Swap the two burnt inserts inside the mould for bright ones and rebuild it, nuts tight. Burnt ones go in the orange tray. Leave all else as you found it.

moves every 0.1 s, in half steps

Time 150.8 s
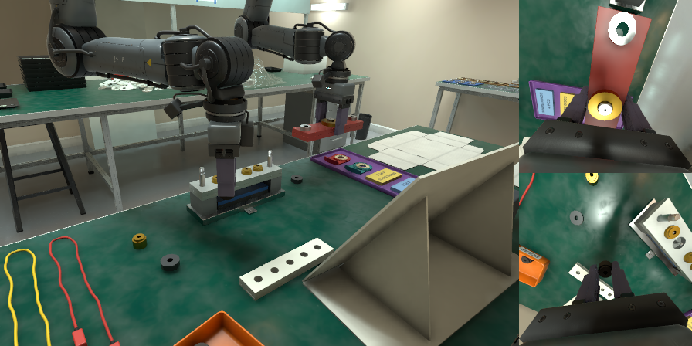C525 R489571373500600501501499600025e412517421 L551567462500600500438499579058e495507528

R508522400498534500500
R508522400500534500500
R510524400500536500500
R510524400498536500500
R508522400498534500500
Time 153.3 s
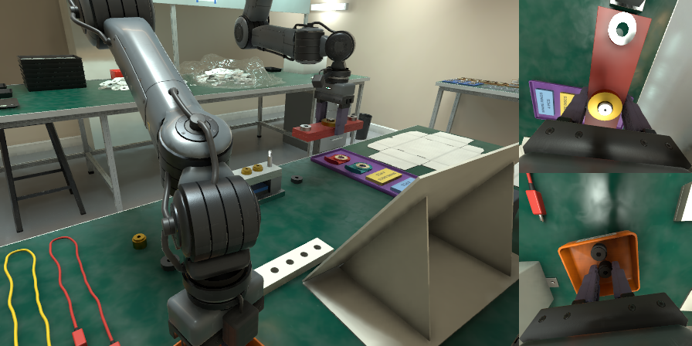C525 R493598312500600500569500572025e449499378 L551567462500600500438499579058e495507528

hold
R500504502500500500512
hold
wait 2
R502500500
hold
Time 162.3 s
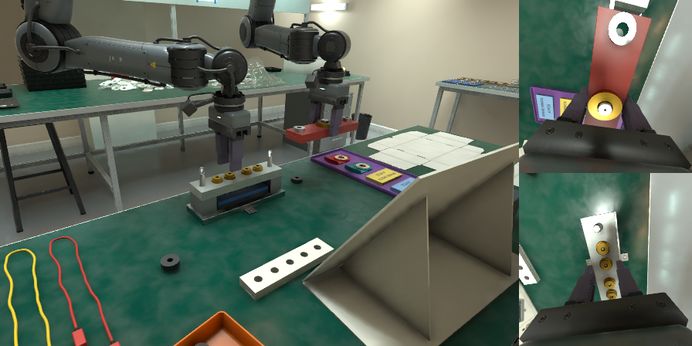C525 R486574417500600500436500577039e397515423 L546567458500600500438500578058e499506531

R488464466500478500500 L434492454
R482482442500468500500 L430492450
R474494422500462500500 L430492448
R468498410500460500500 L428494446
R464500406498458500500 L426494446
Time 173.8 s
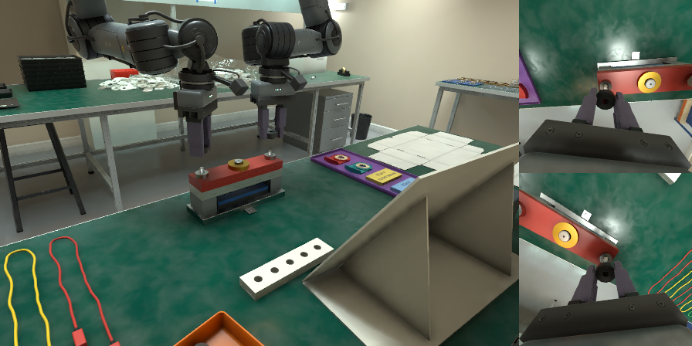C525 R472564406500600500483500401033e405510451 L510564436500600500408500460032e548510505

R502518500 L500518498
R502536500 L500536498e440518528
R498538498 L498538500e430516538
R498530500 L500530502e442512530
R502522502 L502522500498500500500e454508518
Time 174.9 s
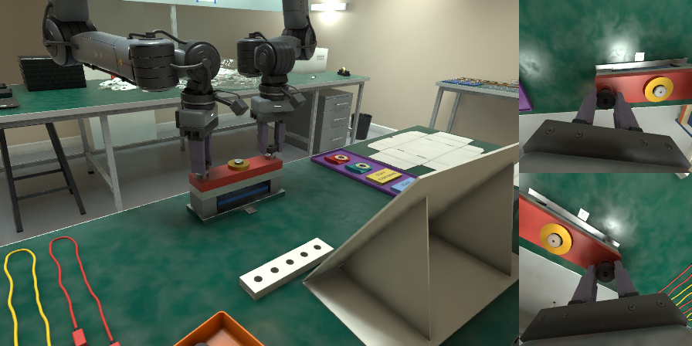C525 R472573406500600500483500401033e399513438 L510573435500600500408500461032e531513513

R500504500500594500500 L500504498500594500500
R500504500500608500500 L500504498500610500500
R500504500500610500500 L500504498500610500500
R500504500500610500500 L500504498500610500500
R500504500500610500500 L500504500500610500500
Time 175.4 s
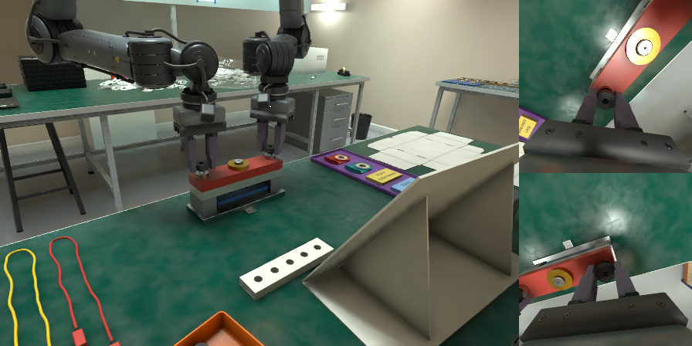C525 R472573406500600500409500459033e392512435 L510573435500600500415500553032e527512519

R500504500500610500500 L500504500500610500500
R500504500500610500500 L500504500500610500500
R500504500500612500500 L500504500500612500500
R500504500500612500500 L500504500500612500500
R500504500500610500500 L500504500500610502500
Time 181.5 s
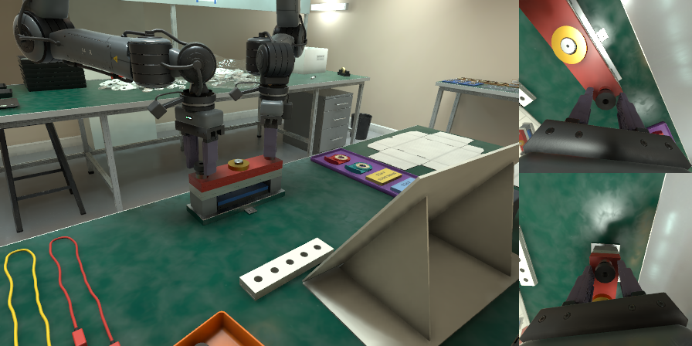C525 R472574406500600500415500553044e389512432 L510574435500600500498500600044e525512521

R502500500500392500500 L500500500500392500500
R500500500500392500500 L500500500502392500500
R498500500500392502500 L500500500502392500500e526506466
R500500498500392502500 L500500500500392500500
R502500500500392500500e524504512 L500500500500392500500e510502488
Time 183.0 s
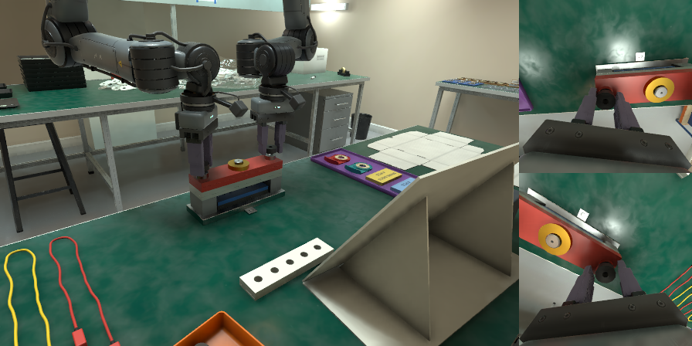C525 R472574406500600500483500402044e399514437 L510574435500600500408500461033e531514512

hold
R500500500500500500464
R500500500500508500500 L500500500500508500500
R500500500500546500500 L500500500500546500500
R500500500500588500500 L500500500500588500500
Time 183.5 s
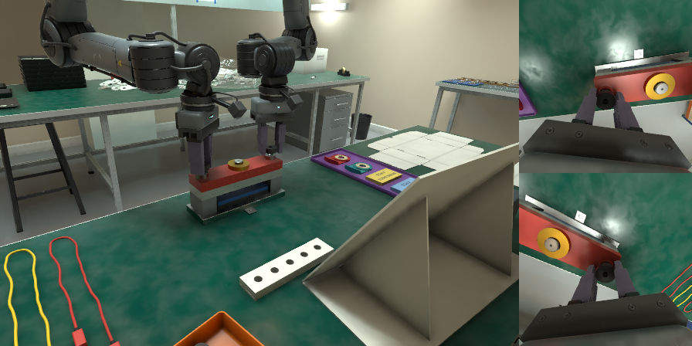C525 R472574406500600500468500405033e398513436 L510574435500600500403500475033e531513513

R500500500500606500500 L500500500498606500500
R500500500500610500500 L500500500500608500500
R500500500500608500500 L500500500500610500500
R500500500500608500500 L500500500500610500500
R500500500500608500500 L500500500500608500500
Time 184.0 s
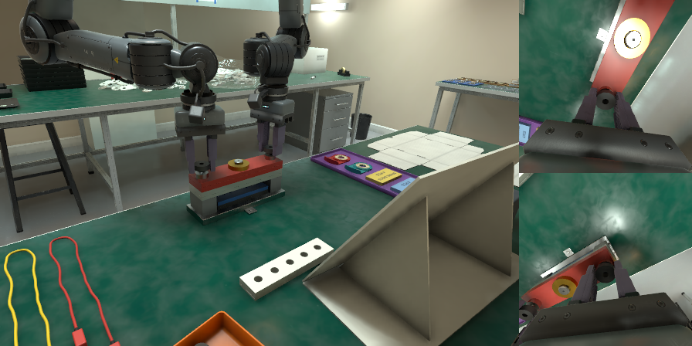C525 R472574406500600500402500479033e391512433 L510574435500600500429500571033e526512519

R500500500500610500500 L500500500500608502500
R500500500500610500500 L500500500500608502500
R500500500500608500500 L500500500500608500500
R500500500500608500500 L500500500500610500500
R500500500500608500500 L500500500500610500500
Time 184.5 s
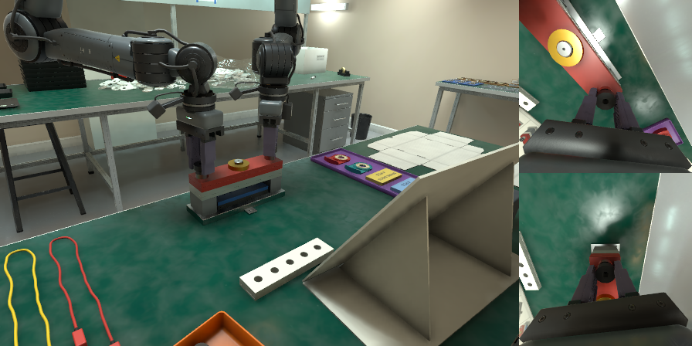C525 R472574406500600500433500574033e386511429 L510574436500600500525500597033e521511524

R500500500500608500500 L500500500500608500500
R500500500500608500500 L500500500500608500500
R500500500500608500500 L500500500500608500500
R500500500500610500500 L500500498500608500500
R500500500500610500500 L500500498500610500500
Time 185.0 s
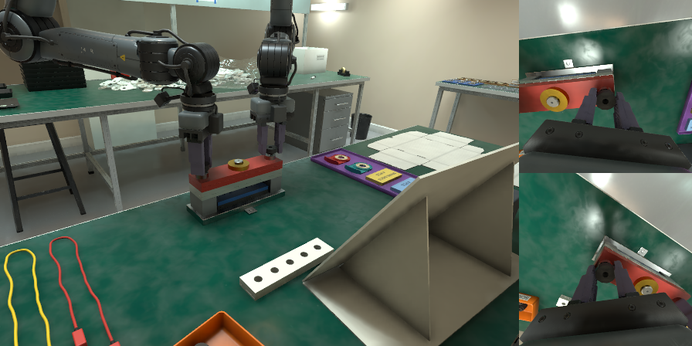C525 R472574406500600500531500595033e384511425 L510574436500600500596500527033e517511526

R500500500500608500500 L500500498500610500500
R500500500500608500500 L500500498500608500500
R500500500500608500500 L500500498500608500500
R500500500500608500500 L500500498500608500500
R500500500500608500500 L500500498500608500500
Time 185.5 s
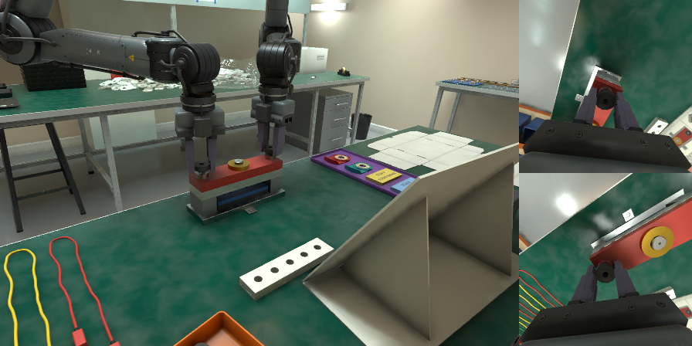C525 R472574406500600500598500521033e385512420 L510574436500600500571500430033e512511524

R500500500500608500500 L500500500500608500500
R500500500500610500500 L500500500500608500500
R500500500500610500500 L500500500500610500500e474506474
R500500500500608500500e524506472 L500500500500610500500
R500500500500608500500 L500500500500608500500
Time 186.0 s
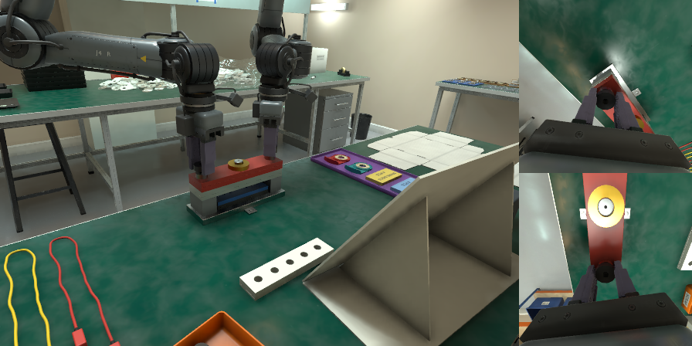C525 R472574406500600500567500426033e390513414 L510574436500600500475500403033e506513519

R500500500500608500500e518504478 L500500500500608500500
R500500500500608500500e510502490 L500500500500608500500e488502486
R500500500500608500500e504500498 L500500500500608500500e498500498
R500500500500610500500e500500498 L500500500500610500500e500500500
R500500500500602500500e504500496 L500500500500602500500e498500498
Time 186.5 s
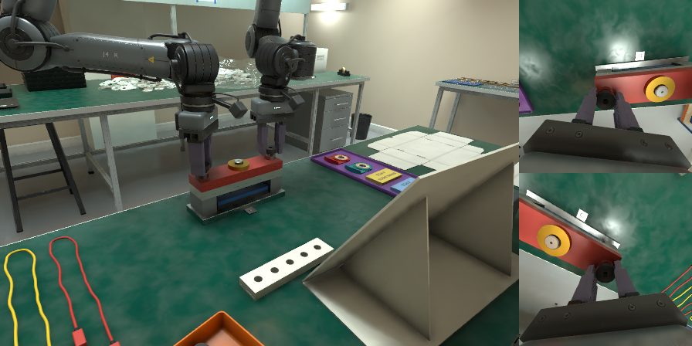C525 R472574406500600500470500405033e392513411 L510574435500600500404500473033e503513516

R500500500500562500500 L500500500500562500500
R500500500500522500500 L500500500500522500500
hold
hold
R500500500500500500511 L500500500500498500511
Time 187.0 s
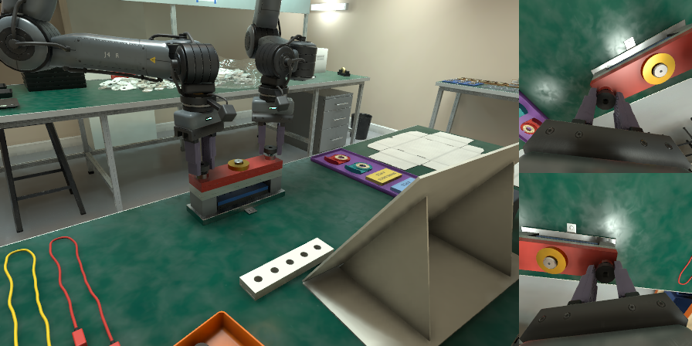C525 R472574406500600500445500417033e393514410 L510574435500600500400500501033e503513515

hold
L500500500500500500500
hold
hold
hold
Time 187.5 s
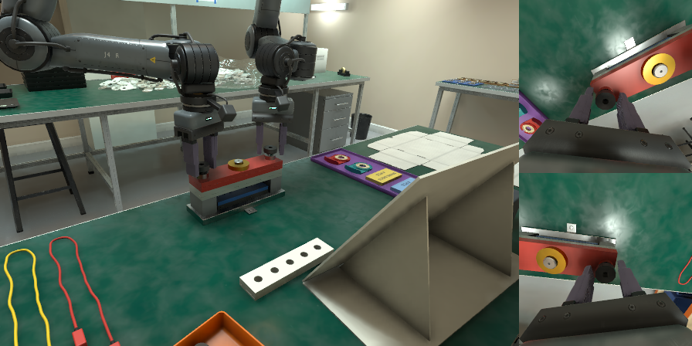C525 R472574406500600500445500417044e393514410 L510574435500600500400500500044e503513515

R500500500500492500500 L500500500500492500500
R500500500500452500500 L500500500500454500500
R500500500500412500500 L500500500500412500500
R500500502500394500500 L500500502500394500500
R500500500500392500500 L500498500500392500500
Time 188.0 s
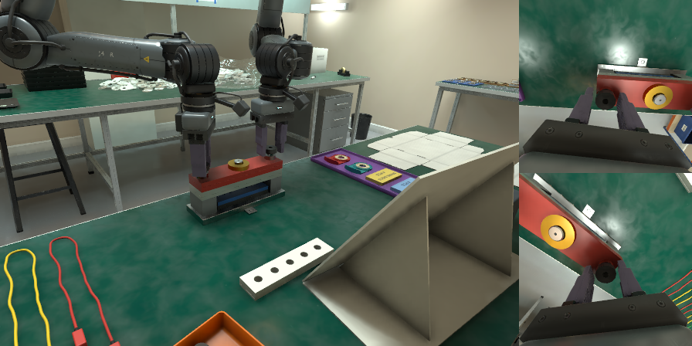C525 R472574406500600500508500400044e390513414 L510574436500600500421500439044e506513518

R500500500500392500500 L500500500500392500500
R500500500500392500500 L498500500500392500500
R500500500500390500500 L500500500500392500500
R500500500502392500500 L500500500500392498500
R500500500502392500500 L500500500500390498500
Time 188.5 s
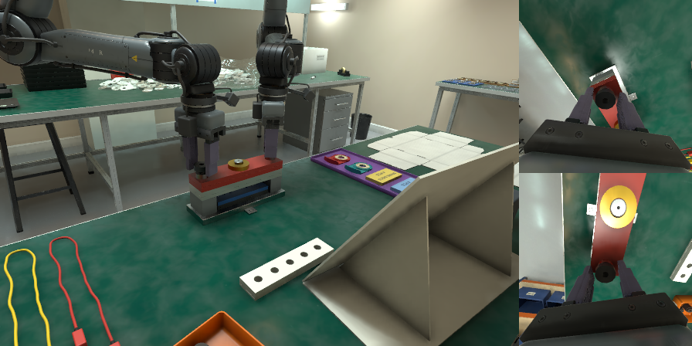C525 R472574406499600500590501457044e386512419 L510574435500600500513500401044e511511523

R500500500500392500500 L502500500500392500500
R500500500500392498500 L500500500500392500500
R500500500500392500500 L498500500500392500500
R500500502500392500500 L502500500500392500500
R500498498500390500500 L502500500500392500500
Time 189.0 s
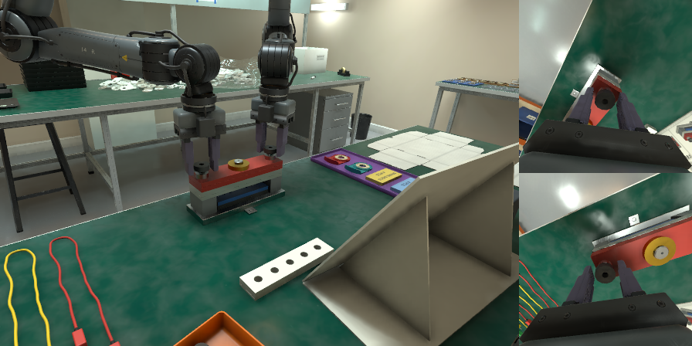C525 R472574406500600500583500556044e384511424 L510574435499600500592501462044e515511525

R500498500502392500500 L498500500500392500500
R500500500502392500500 L500500500500392498500
R500502500500392500500 L502498500500390498500
R500500498500392500500 L500500500500390500500
R500500500500392500500 L498500498500392500500
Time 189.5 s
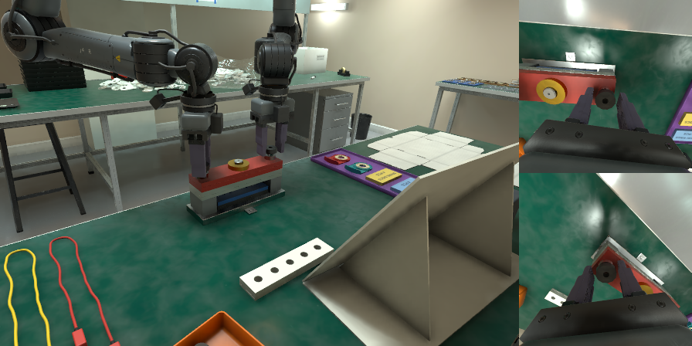C525 R472574406500600500493500600044e386511429 L510574435500600500579500561044e520511525

R500500502500392500500 L500500500500392500500
R500500500500390500500 L500500500500392500500
R500500500500392500500 L500500500500392500500
R500500500500392500500 L500500500500392500500
R502500500500392500500 L500500500500392500500
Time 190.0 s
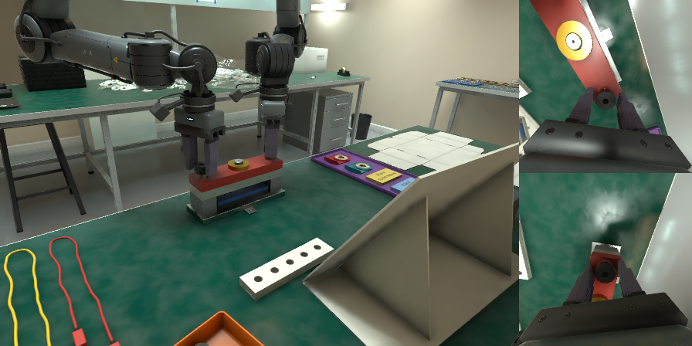C525 R472574406500600500410500544044e390512432 L510574436500600500487500599044e524512521

R500500500500392500500 L500500500500392500500
R500500500500392500500 L500500500502392500500
R500500500500392502500 L500500500502392500500
R502500498500390502500 L502500500500392500500
R502500500500392500500e520504512 L500500500500392500500e512502486
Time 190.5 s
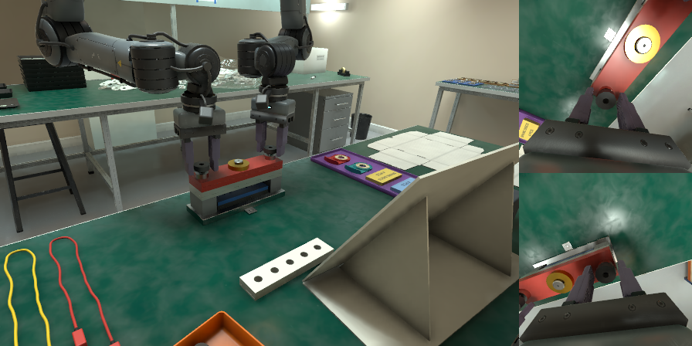C525 R473574406500600500417500444044e397513435 L510574436500600500408500539044e528513514

R500500500500392500500e506500506 L498500500500392500500e508502494
R498500500500392500500e502500504 L498500500502392500500e506500494
R500500500500400500500e502498502 L502500500502398500500
R500500500500438500500 L502500500500436500500e504500494
R500500500500478500500
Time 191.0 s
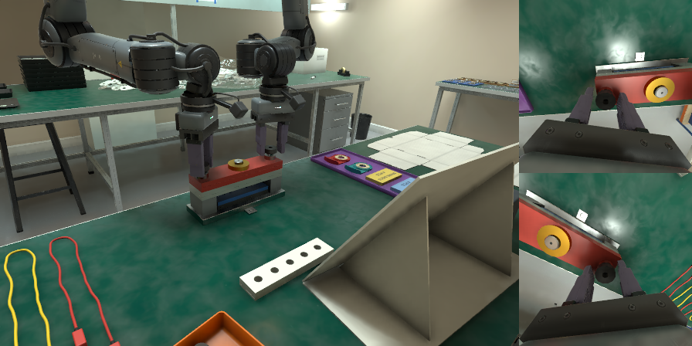C525 R473574406500600500482500402044e398514436 L510574435500600500408500461044e530514512

L498502502500498500500
R500500500500500500460 L500500500500500500460
R500500498500500500460 L500500498500500500460
R500500500500502500460 L500500500500502500460
L500500500
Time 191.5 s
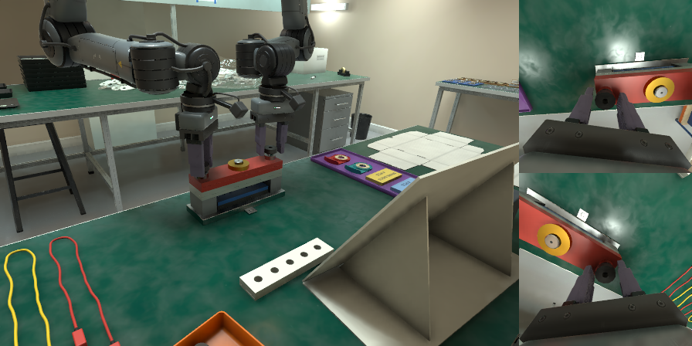C525 R472574406500600500482500402036e398514436 L510574436499600500408499461037e530514512

hold
R500500500500500500490 L500500500500500500466
R500500500500506500490 L500500500500506500500
R500500500500546500490 L500500500500546500500
R500500500500588500500 L500500500500588500500
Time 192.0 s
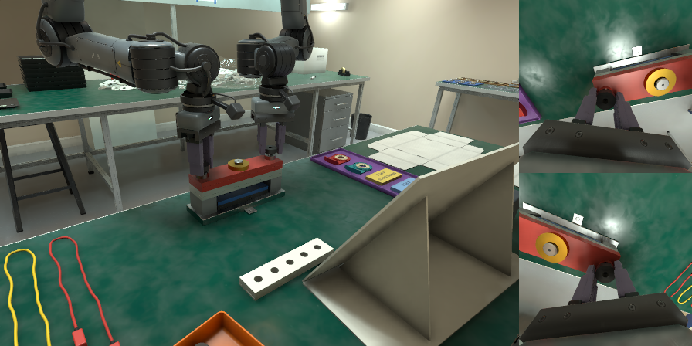C525 R472574406500600500459500409033e397513435 L510574436499600500401500484033e529514513

R500500500500606500500 L500500500500606500500
R500500500500608500500 L500500500500608500500
R500500500500608500500 L500500500500608500500
R500500500500610500500 L500500500498610500500
R500500500500610500500 L500500500498610500500
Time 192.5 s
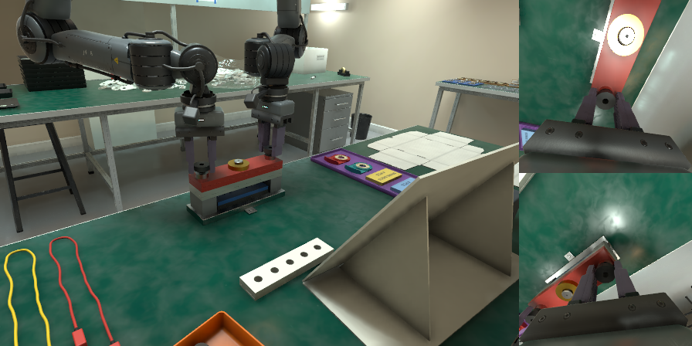C525 R472574406500600500401500490033e390512432 L510574436500600500437500578033e525512520

R500500500500608500500 L500500500500608500500
R500500500500608500500 L500500500500608500500
R500500500500608500500 L500500500500608500500
R500500500500608500500 L500500500500608500500
R500500500500608500500 L500500500500608500500
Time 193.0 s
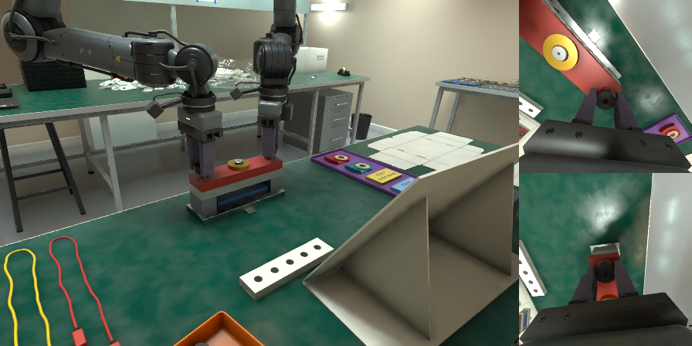C525 R472574406500600500441500581033e386511429 L510574436500600500535500594033e521511524

R500500500500610500500 L500500500500610500500
R500500500500610500500 L500500500500610500500
R500500500500608500500 L500500500500608500500
R500500500500608500500 L500500500500608500500
R500500500500608500500 L500500500500608502500
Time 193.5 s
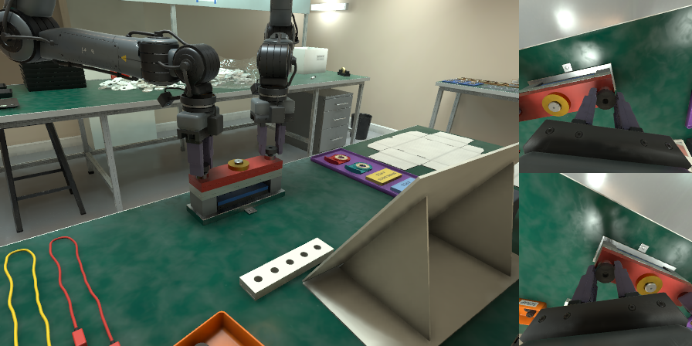C525 R472574406500600500540500591033e384511425 L510574436500600500599500516033e517511525

R500500500500608500500 L500500500500608502500
R500500500500608500500 L500500500500610500500
R500500500500610500500 L500500500500608500500
R500500500500610500500 L500500500500608502500
R500500500500608500500 L500500500500608502500
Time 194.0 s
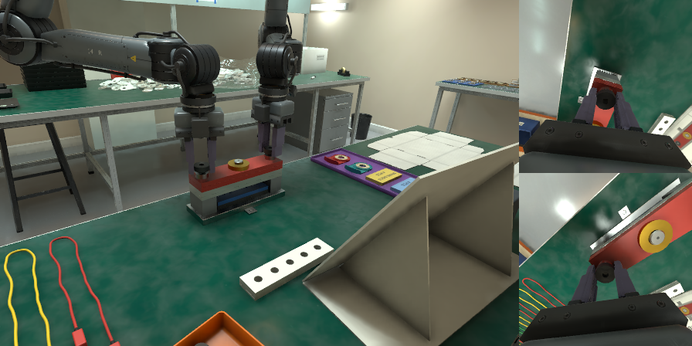C525 R472574406500600500599500511032e386512420 L510574436500600500564500423033e512511524

R500500500500608500500e520506472 L500500500500608500500
R500500500500608500500 L500500500500608500500e478506478
R500500500500608500500 L500500500500608500500
R500500500500608500500 L500500500500610500500
R500500500500610500500 L500500500500610500500
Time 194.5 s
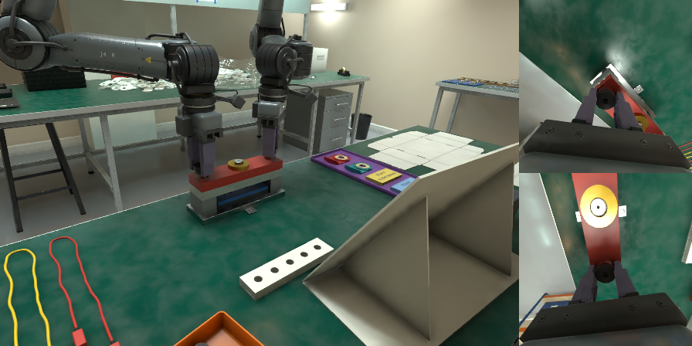C525 R472575406500600500559500420032e391513414 L510574436500600500465500406033e506513519

R500500500500610500500e512502488 L500500500500608500500
R500500500500608500500e502500498 L500500500500608500500e490502484
R500500500500608500500e498500500 L500500500500608500500e498502494
R500500500500608500500e502502496 L500500500500608500500e502500502
R500500500500600500500e502502496 L500500500500602500500e502500502
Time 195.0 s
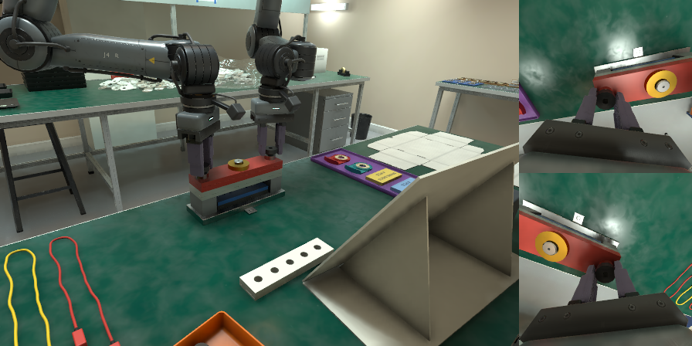C525 R472575406500600500461500408032e393514412 L510574436500600500402500482033e504513515

R500500500500562500500 L500500500500564500500
R500500500500522500500
hold
hold
R500500500500500500511 L500500500500500500511
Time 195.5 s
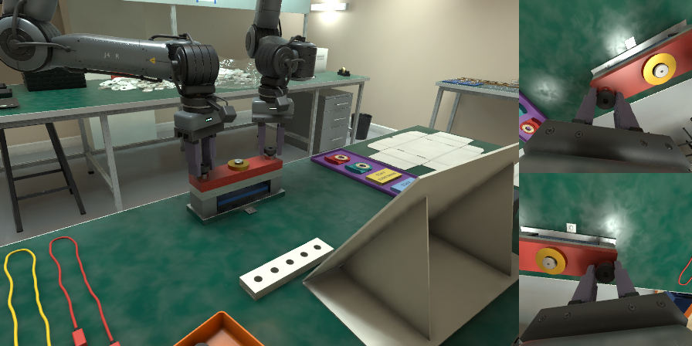C525 R472575406500600500445500417032e393514412 L510574436500600500400500500033e504513515

hold
hold
hold
hold
hold
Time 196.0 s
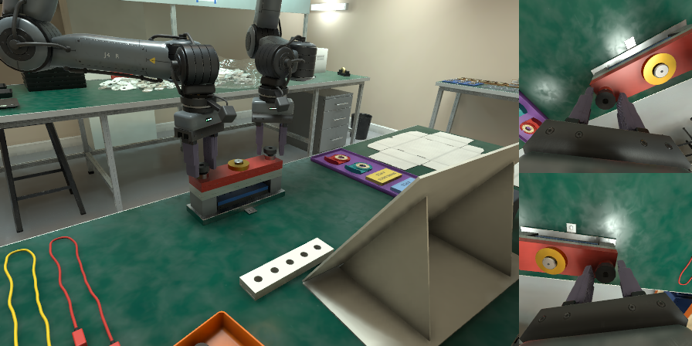C525 R472575406500600500445500417043e393514412 L510574436500600500400500500044e504513515

R500500500500474500500 L500500500500476500500
R500500500500430500500 L500500500500432500500
R500500502500400500500 L500500500500400500500
R500500500500392500500 L500500500500390500500
R500500500500392500500 L500500500500392500500
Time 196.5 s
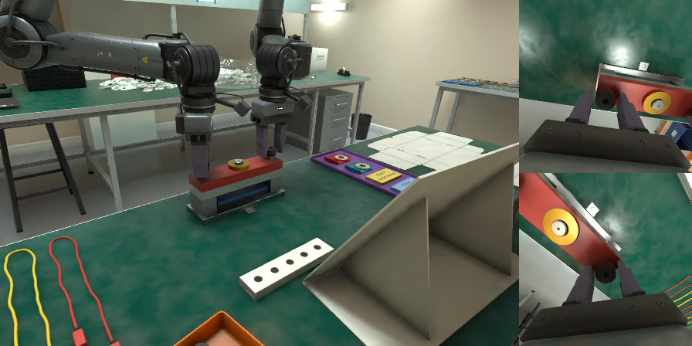C525 R472575406500600500518500402043e390513415 L510574435500600501428500431044e507513519

R500500500500392500500 L500500500500392500500
R498500500500392500500 L500500500500392500500
R500500500502392500500 L500500500500392498500
R500498500502392500500 L500498500500392498500
R502498500500392500500 L502498500500392500500
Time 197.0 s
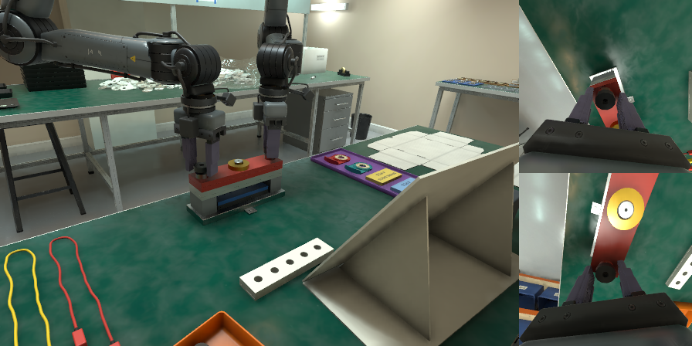C525 R472575406500600500594500466043e386512421 L510574436500600500523500403044e512511524

R500500500500392498500 L498500500500392500500
R498502500500392500500 L498502500500392498500
R500500502500392500500 L500500500500392498500
R502500498500392500500 L502500500500390500500
R500500500502392500500 L500500498498390500500
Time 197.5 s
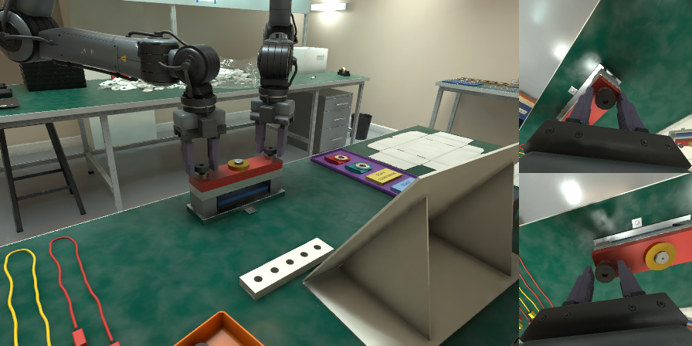C525 R472575406500600500576500565043e384511425 L510574436500600500596500472044e516511525

R500500500502390500500 L500500500500392500500
R500500502500390500500 L502498500500392500500
R500500498500392500500 L498500500500392500500
R500500498500392500500 L500500500500392500500
R500500502500392500500 L502500500500392500500
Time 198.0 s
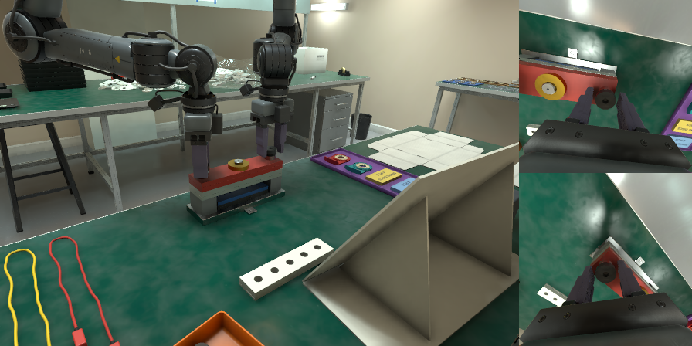C525 R472575406500600500482500598043e386511429 L510574436500600500572500569044e520511524

R500500500500392500500 L500500500500392500500
R500500500500392500500 L498500500502392500500
R500500500500392500500 L500500500502392500500
R500500500500392500500 L500500500500392500500
R500500500500392500500 L500500500500392500500e520506474
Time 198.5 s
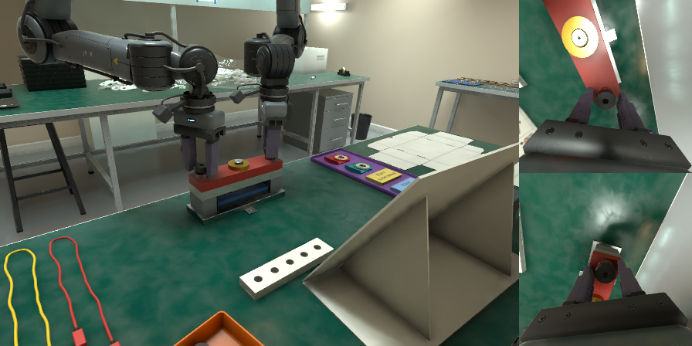C525 R472575406500600500406500534043e391512432 L510574436499600500477500597044e524512520

R500500500500392500500 L500500500500392500500
R502500498500392500500 L502500500500392500500
R502500500500392502500 L500500500502392500500e518502478
R500500500500392502500e522502510 L500500500502392500500e514502484
R500500500500392500500e508500506 L502500500500392498500e506500494
